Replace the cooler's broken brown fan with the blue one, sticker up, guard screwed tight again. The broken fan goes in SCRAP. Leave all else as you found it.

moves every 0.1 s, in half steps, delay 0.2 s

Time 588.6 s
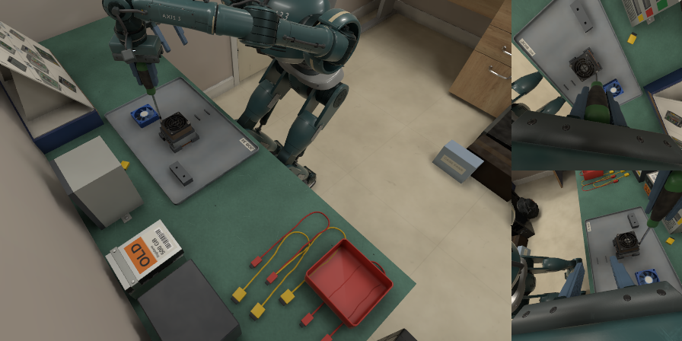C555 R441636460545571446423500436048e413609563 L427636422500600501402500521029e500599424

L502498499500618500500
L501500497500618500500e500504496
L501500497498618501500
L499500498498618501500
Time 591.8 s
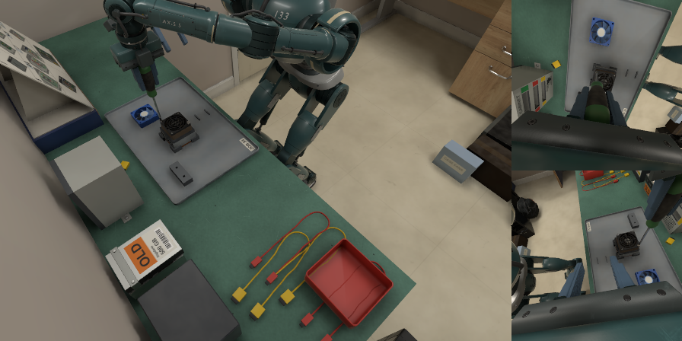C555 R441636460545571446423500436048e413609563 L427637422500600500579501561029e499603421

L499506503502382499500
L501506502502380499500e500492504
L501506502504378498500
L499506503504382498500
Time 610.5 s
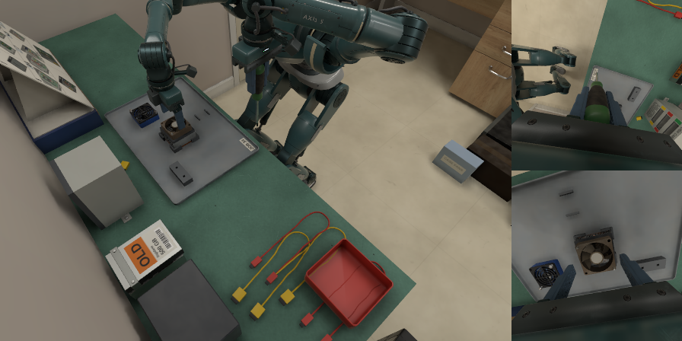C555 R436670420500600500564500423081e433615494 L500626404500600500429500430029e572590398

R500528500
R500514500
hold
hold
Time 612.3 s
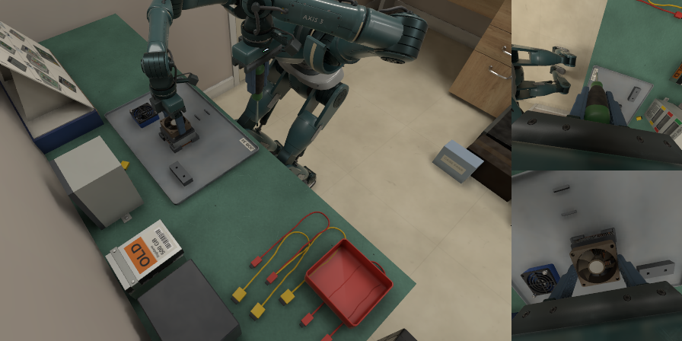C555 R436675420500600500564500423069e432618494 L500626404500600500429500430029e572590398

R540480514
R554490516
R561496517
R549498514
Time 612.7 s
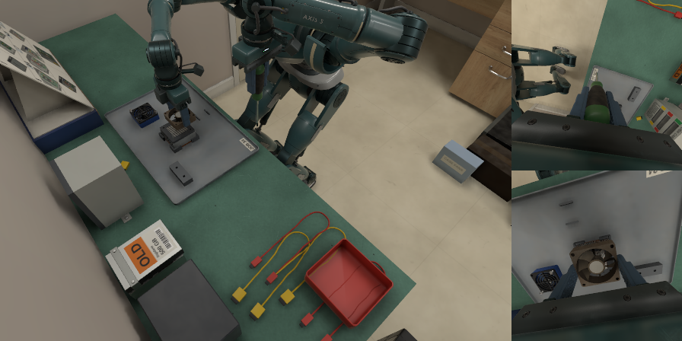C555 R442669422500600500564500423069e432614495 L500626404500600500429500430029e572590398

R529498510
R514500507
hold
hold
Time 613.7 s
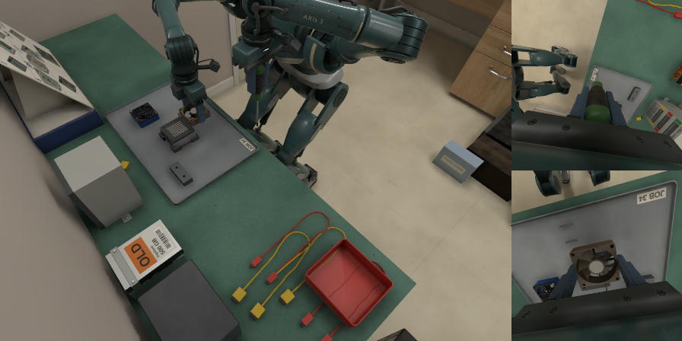C555 R452669424500600500564500423069e432612496 L500626404500600500429500430029e573590398

B500512500
B500514500
B500516500
B500517500
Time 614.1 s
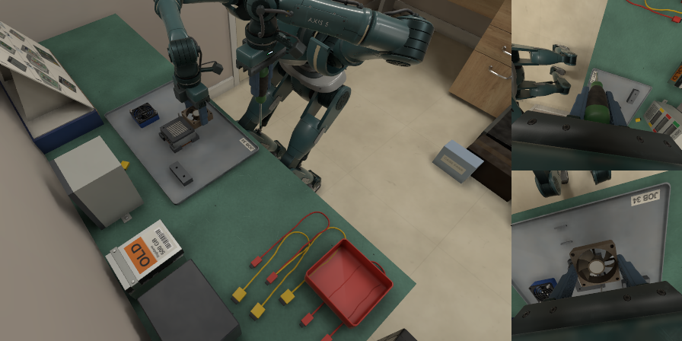C555 R454669421500600500564500423069e435612494 L502626401500600500429500430029e575590395

B500519500
B499522500
B499524500
B500526500
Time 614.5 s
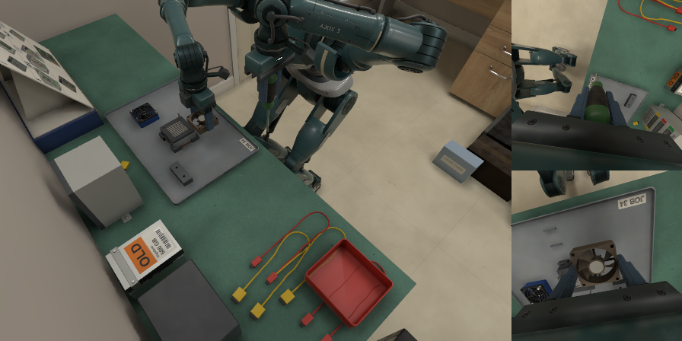C555 R459669416500600500564500423069e439612488 L507626396500600500429500430029e580590389

B500527500
B500529500
B499530500
B499531500
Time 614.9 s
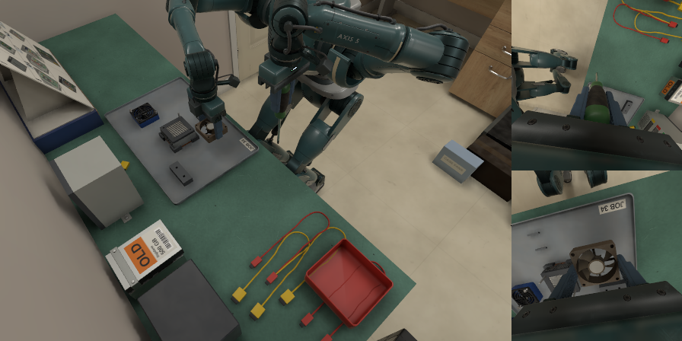C555 R466669407500600500564500423069e447612479 L514626387500600500429500430029e587590381

B499533500
B500534500
B500536500
B500537500
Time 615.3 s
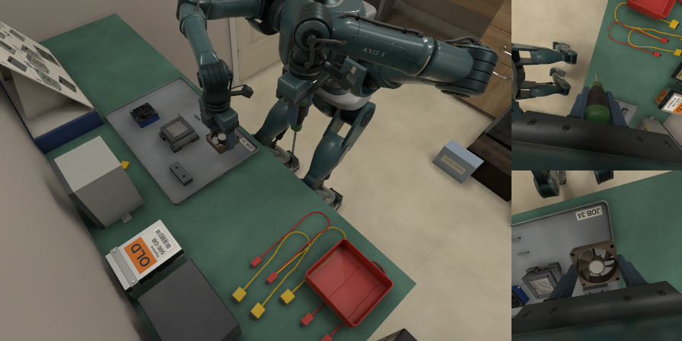C555 R476669397500600500564500423069e456612469 L524626377500600500429500430029e596590370

B499537501
B499538501
B499538500
B500540500
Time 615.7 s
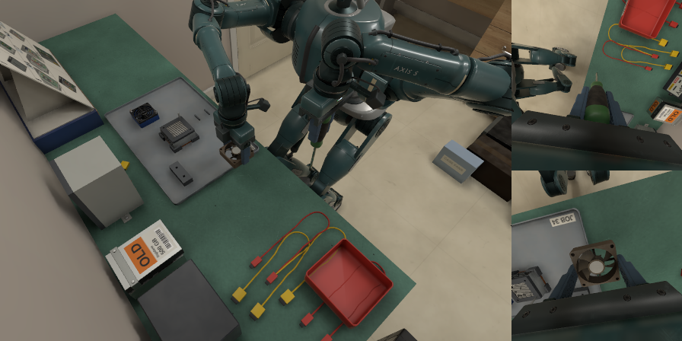C555 R486669384500600500564500423069e466612456 L534626364500600500429500430029e607590358

B500540500
B499540500
B499540500
B499540500
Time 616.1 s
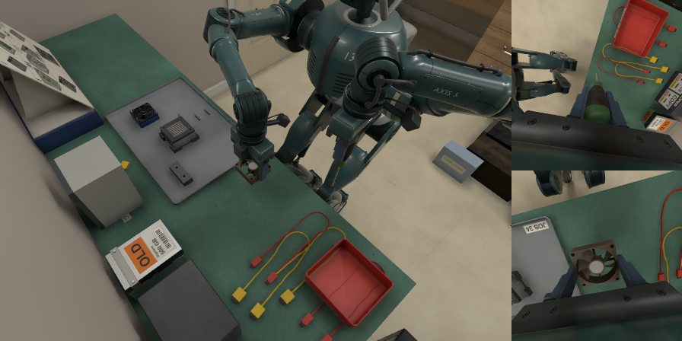C555 R497669371500600500564500423069e477612443 L545626351500600500429500429029e618590345

B500539500
B500540500
B499539500
B499538500
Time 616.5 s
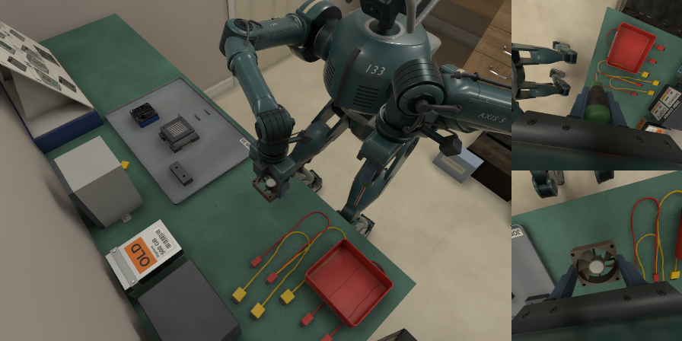C555 R509669358500600500564500423069e489612430 L557626338500600500429500430029e630590331

B499537500
B500537500
B500537500
B499535500
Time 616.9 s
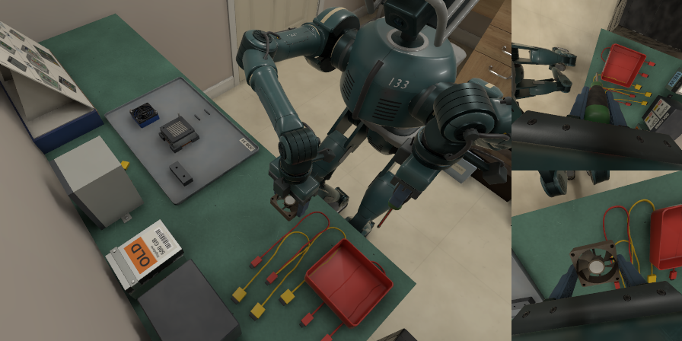C555 R520669345500600500564500423069e500612417 L568626325500600500429500429029e641590319

B499534500
B500532500
B500531500
B499530500
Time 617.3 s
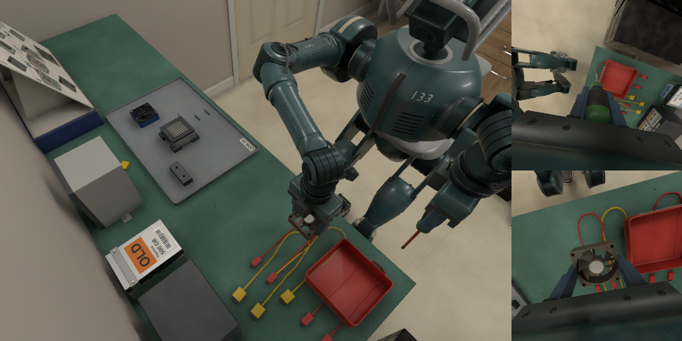C555 R530669333500600500564500423069e510612405 L578626313500600500429500429029e651590307

B499528501
B500526501
B500524500
B500522499
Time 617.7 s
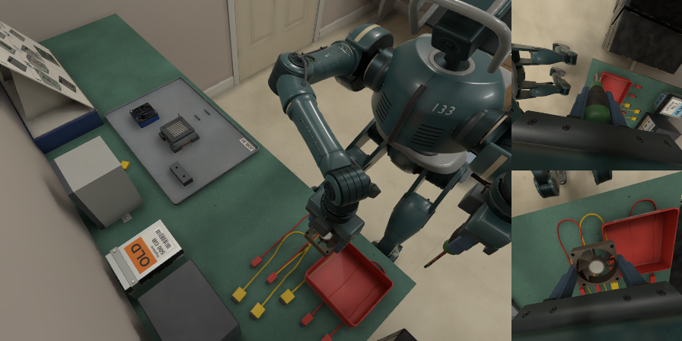C555 R539669323500600500564500423069e519612395 L587626303500600500429500429029e660590297

B500520500
B500519500
B499517500
B499514500
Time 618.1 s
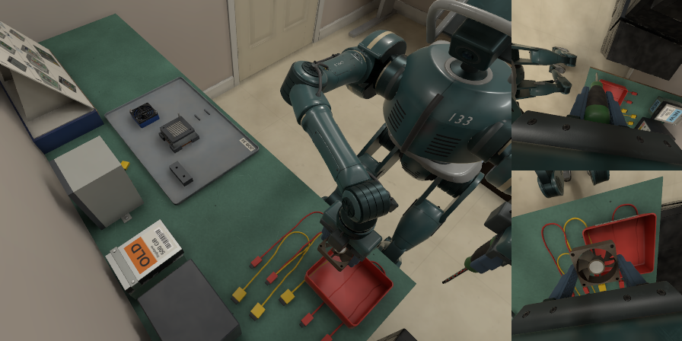C555 R545669315500600500564500423069e525612387 L593626295500600500429500429029e666590289

B500512500
B500510500
B500508500
B500505500
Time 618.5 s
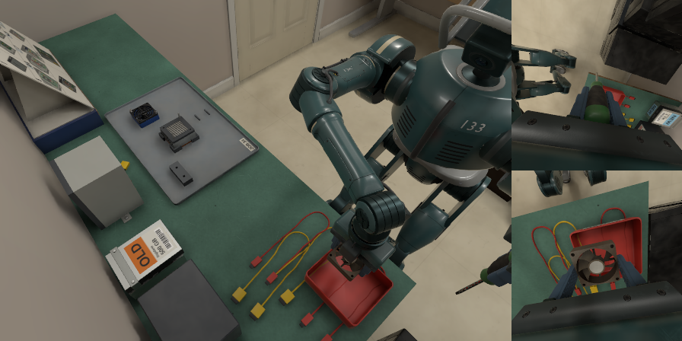C555 R550669310500600500564500423069e530612383 L598626291500600500429500429029e671590284

B500503500
hold
hold
hold
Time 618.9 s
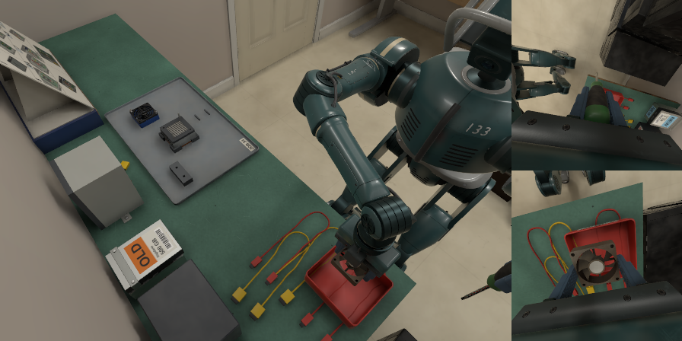C555 R551669308500600500564500423069e531612381 L599626288500600500429500429029e672590282

R499508494
R498518486
R496532478
R495544476
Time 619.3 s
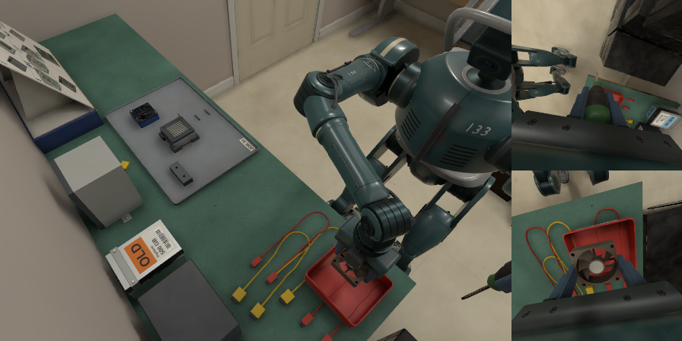C555 R551670308500600500564500424069e532612380 L599626289500600500429500429029e672590282

R498554481
R498556492
R499548498
R498536501
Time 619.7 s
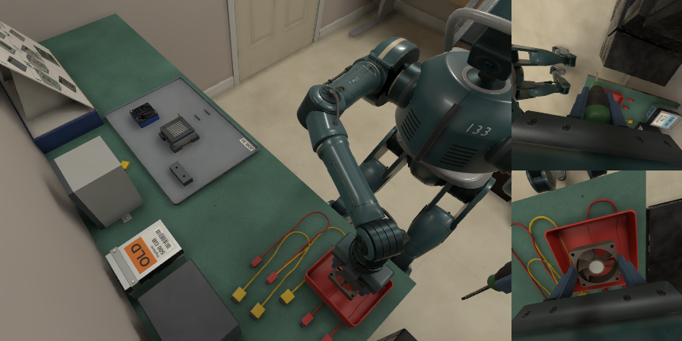C555 R551680303500600500564500424069e534618376 L599626288500600500429500429029e672590282

R500526500
R501520502500500500513
hold
R500502500
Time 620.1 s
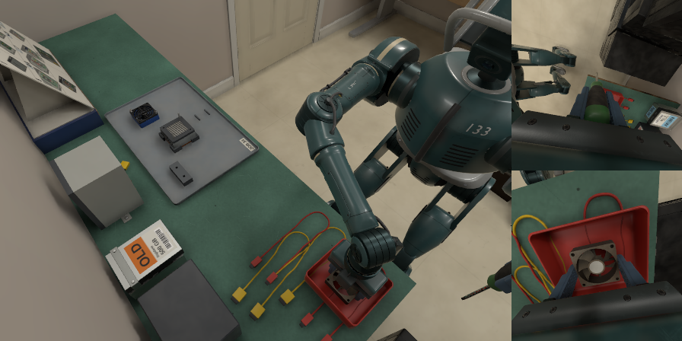C555 R550687303500600500564500423069e533622375 L599626288500600500429500429029e672590282

hold
hold
hold
R500486500
R500470500
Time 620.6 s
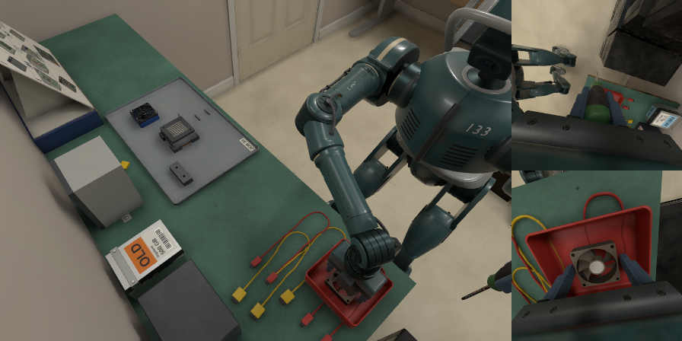C555 R551689303500600500564500423082e533623375 L599626288500600500429500429029e672590282

R500446500
R496430502500500500503
R482432509
R463448520
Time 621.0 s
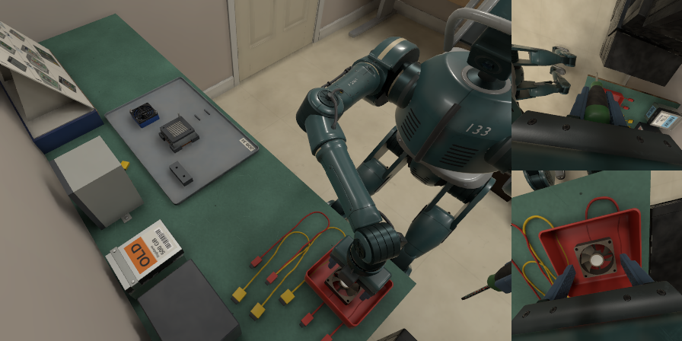C555 R551680303500600500564500424082e533620376 L599626288500600500429500429029e672590282

R438470532
R417486540
R406492545
R406494545e464494550
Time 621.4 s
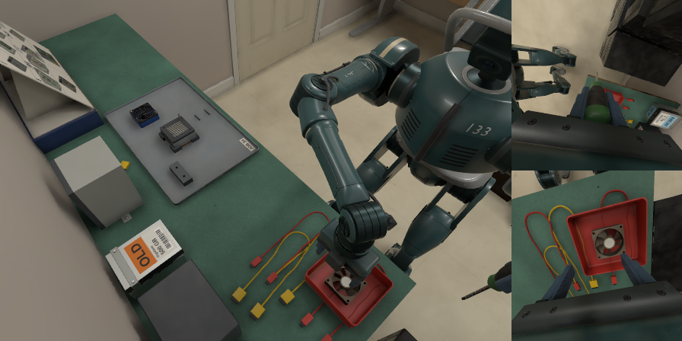C555 R540670309500600500564500424085e529615381 L599626288500600500429500429029e672590282

R407494547
R408494544
R412496542500502500500
R421496538
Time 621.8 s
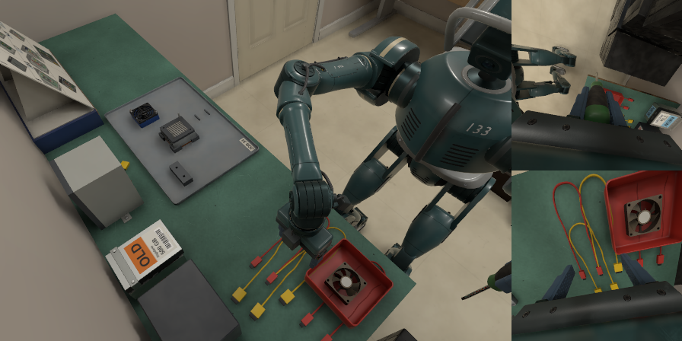C555 R519669318500600500564500424085e521614392 L599626289500600500429500429029e672590282

R441496530
R466498516
R484498508
hold
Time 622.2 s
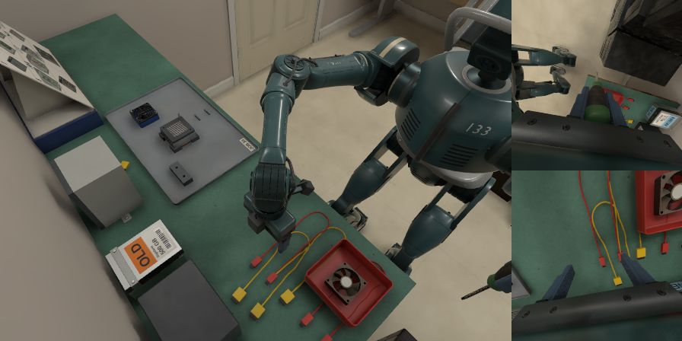C555 R504668326500600500564500423085e517615399 L599626289500600500429500429029e672590282

hold
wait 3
R501500497
hold
hold
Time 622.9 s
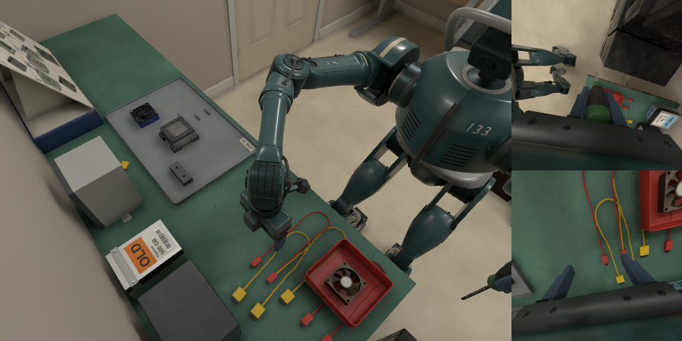C555 R503668326500600500564500423085e516615400 L599626288500600500429500429029e672590282

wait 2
B500498500
B500496500
B500493500
B500491500
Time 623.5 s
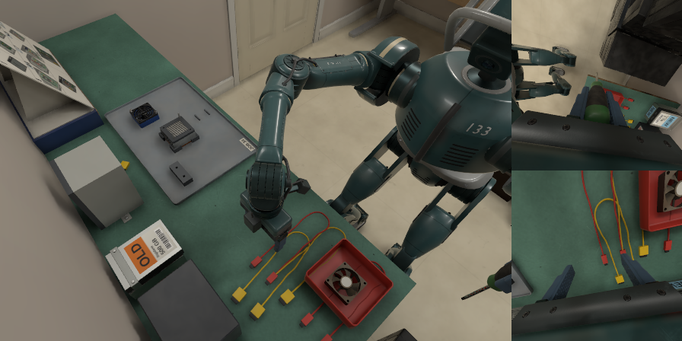C555 R503668326500600500564500423085e516615400 L599626289500600500429500429029e672590282

B500488500
B500486500
B500484500
B501483500
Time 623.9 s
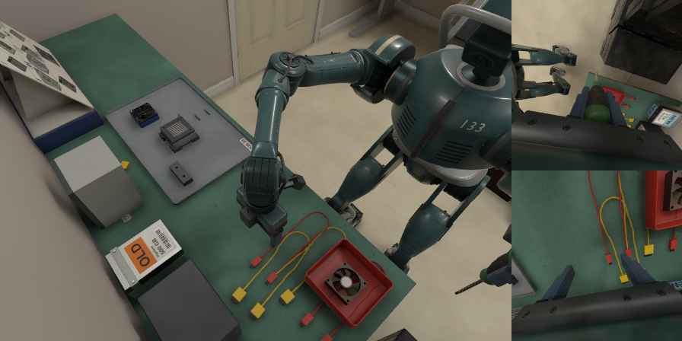C555 R501668329500600500564500423085e514615403 L597626292500600500429500429029e670590285

B501481500
B500479500
B500476500
B500474500
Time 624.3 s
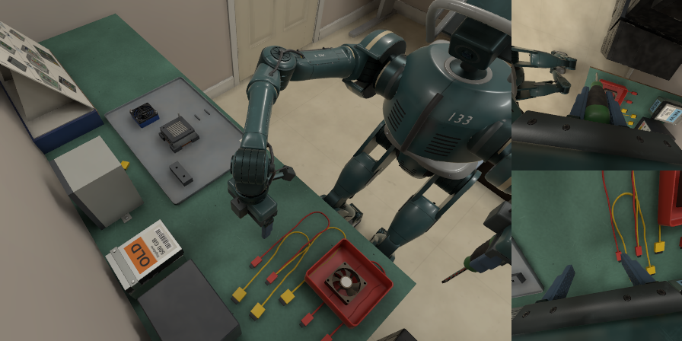C555 R496668334500600500564500423085e509615408 L592626296500600500429500429029e665590291

B500473500
B500472500
B501469501
B501468501
